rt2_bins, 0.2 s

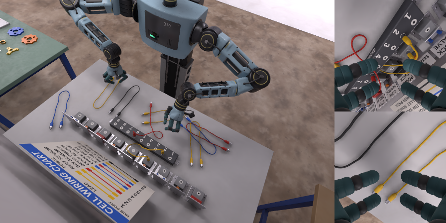R 312 -189 94, 7 -5 -100, 80 -59 9, 25, tips 19 -21 109, 19 21 109, -19 21 109, -19 -21 109. L 433 251 141, 52 -8 -85, 72 57 39, 29, tips 19 23 110, 19 -23 110, -19 -23 110, -19 23 110. Base. Camera 807 419 930, -49 -24 -84, -52 85 6

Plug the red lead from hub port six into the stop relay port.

0 126 166 119 138 120 121 197 128 128 128 128 128 128 128 128 128 128 128 128 121 131 129 118 153 163 203 128 125 126 128 131 125 128 133 126 128 123 126 128 128 128
